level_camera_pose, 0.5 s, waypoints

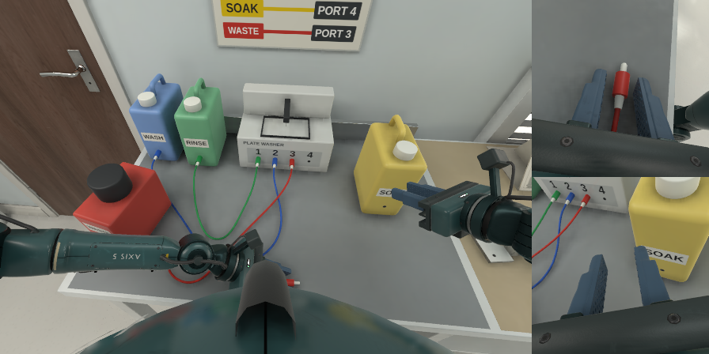R 272 391 314, -35 53 77, 91 1 41, 29. L 41 564 208, 83 56 -3, -3 -1 -100, 29. Base. Head 0 48. Camera 581, 0 74 67, 100 0 0
R568598329465553577591501541029 L510641302583556497497499400029 B500500500 E500500

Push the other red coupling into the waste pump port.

L510641302583556498498499400002
